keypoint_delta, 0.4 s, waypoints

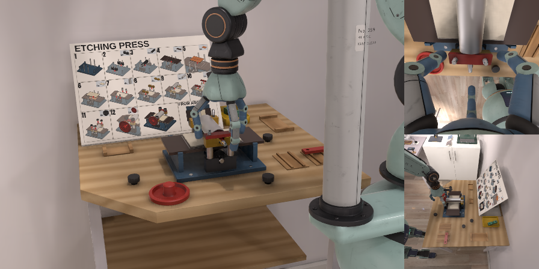R 43 374 951, -1 100 0, 98 1 -22, 102, tips 0 -59 147, 51 30 147, -51 29 147. Base. Camera 482, -1 36 93, 100 2 0

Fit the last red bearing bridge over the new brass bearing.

R503481501503499499494499500t500500500i500500500 B500500500
